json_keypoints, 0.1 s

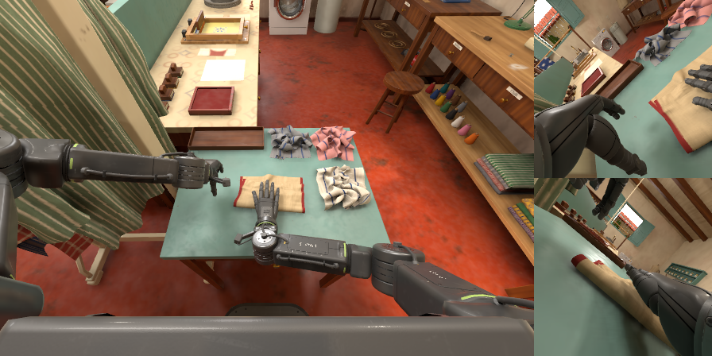R 464 14 788, 47 2 -88, 88 -6 47, 24, tips 46 88 62, 22 120 82, 4 129 86, -15 122 82, -34 103 72. L 505 160 889, 0 0 -100, -100 4 0, 75, tips 13 5 104, 20 -83 105, 5 -83 105, -8 -34 55, -18 -33 50. Base. Head 0 54. Camera 126 1 1440, 58 0 -82, 0 -100 0
{"right": {"points": [406.9, 11.7, 894.0, 444.3, 15.1, 777.8, 483.3, 12.5, 798.8], "thumb": [46.5, 87.6, 62.2], "index": [22.4, 120.1, 81.9], "middle": [3.6, 129.0, 85.7], "ring": [-14.7, 122.0, 82.0], "little": [-33.5, 103.4, 71.6]}, "left": {"points": [504.7, 159.7, 1008.8, 457.6, 161.7, 888.6, 552.7, 158.1, 888.9], "thumb": [12.6, 4.9, 104.5], "index": [20.1, -82.9, 105.3], "middle": [5.2, -83.0, 105.4], "ring": [-8.3, -33.9, 55.4], "little": [-17.7, -32.8, 50.2]}, "base": [0.0, 0.0, 0.000], "head": [0.000, 0.950]}

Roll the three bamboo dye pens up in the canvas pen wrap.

{"right": {"points": [406.8, 12.1, 886.1, 444.2, 15.7, 769.9, 483.5, 13.0, 791.1], "thumb": [46.3, 87.9, 62.3], "index": [22.3, 120.3, 81.8], "middle": [3.7, 128.6, 85.9], "ring": [-14.6, 122.0, 82.1], "little": [-33.4, 103.0, 72.0]}, "left": {"points": [497.3, 162.8, 1008.6, 450.2, 163.3, 888.4, 545.2, 162.8, 888.7], "thumb": [12.6, 4.8, 104.5], "index": [20.1, -82.8, 105.3], "middle": [5.1, -82.8, 105.3], "ring": [-8.4, -34.1, 54.7], "little": [-17.4, -32.9, 50.3]}, "base": [-0.1, 0.0, 0.000], "head": [0.002, 0.950]}
